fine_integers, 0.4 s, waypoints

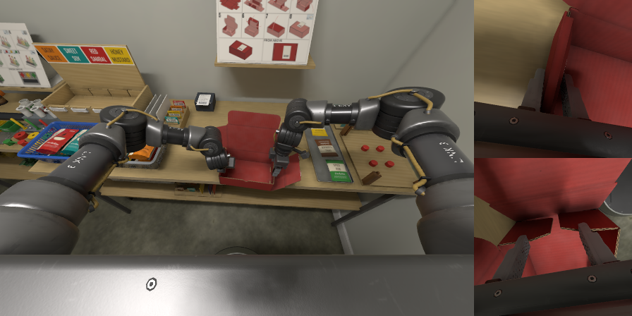R 509 -171 936, 2 4 -100, -100 9 -2, 67. L 553 57 888, 47 -7 -88, -11 -99 2, 23. Base. Head 0 54. Camera 121 0 1534, 59 0 -81, 0 -100 0
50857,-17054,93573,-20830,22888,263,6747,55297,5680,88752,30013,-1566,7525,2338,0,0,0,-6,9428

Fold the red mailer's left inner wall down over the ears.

50802,-17301,92921,-20912,22912,240,6783,55424,5979,88535,30149,-1546,7519,0,69,0,-3,-11,9429
